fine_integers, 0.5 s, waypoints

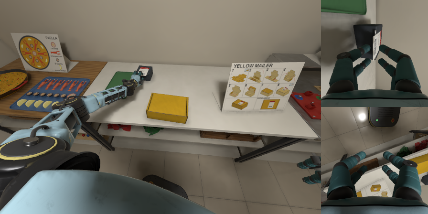R 299 -358 241, 0 24 -97, 0 97 24, 36, tips 19 -26 131, 19 26 131, -19 26 131, -19 -26 131. L 719 417 87, 94 19 -28, 27 6 96, 18, tips 19 17 131, 19 -17 131, -19 -17 131, -19 17 131. Base. Head 20 52. Camera 123 26 585, 58 22 -78, 35 -94 0
29910,-35818,24126,10,-31175,-3816,3645,1885,-2627,13100,1857,2638,13080,-1857,2630,13133,-1857,-2571,13086,71901,41658,8700,12908,15758,11852,1790,1864,1718,13062,1857,-1691,13068,-1857,-1696,13084,-1857,1704,13094,0,0,0,3562,8999

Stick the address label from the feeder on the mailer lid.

29900,-35825,24115,13,-31172,-3832,3674,1889,-2631,13097,1857,2646,13075,-1857,2639,13133,-1857,-2556,13087,75022,42316,7617,12441,15206,12335,1799,1863,1728,13066,1857,-1701,13074,-1857,-1711,13071,-1857,1727,13081,1,14,2,3557,8999
